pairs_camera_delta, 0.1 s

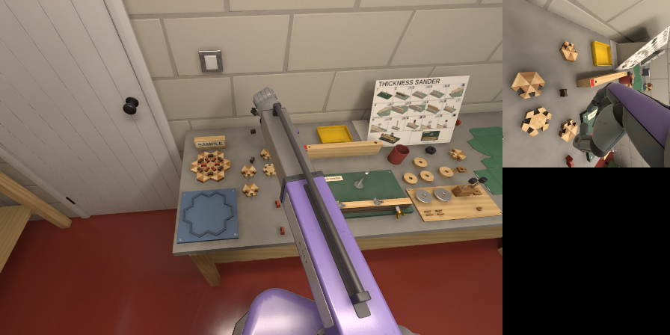R 131 -72 931, 1 93 37, 82 -21 52, 8, tips 17 28 104, 18 66 105, 7 35 85, -8 31 77, -18 32 69. Base. Camera 826, 0 -60 -80

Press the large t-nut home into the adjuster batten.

position x=+61 y=+6 z=-13 rotation rx=-5.3 ry=+2.3 rz=-6.5 grip=+2 thumb thumb_x=+0 thumb_y=-1 thumb_z=+1 index index_x=+0 index_y=+2 index_z=+1 middle middle_x=+0 middle_y=+1 middle_z=+2 ring ring_x=+0 ring_y=+0 ring_z=+1 little little_x=+0 little_y=+0 little_z=+2
